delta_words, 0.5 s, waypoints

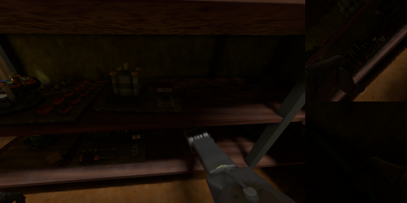R 200 547 710, 0 100 0, 40 0 92, 0, tips 13 36 102, 19 47 105, 4 46 104, -8 35 47, -18 35 43. L -346 373 95, 0 98 18, -1 18 -98, 19, tips 13 -17 104, 13 -62 105, 6 -36 62, -8 -34 55, -18 -33 50. Base. Head -34 29. Camera 719, 0 48 88, 100 0 0

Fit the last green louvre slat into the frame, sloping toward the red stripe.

R right 3 up 25 near 15 tipaway 7 tipright 3t500511496i499493497m500493497r500500500l501499501 L right 0 tipaway 0 open 1t501500500m500500500r500500500l500500499 B500500500
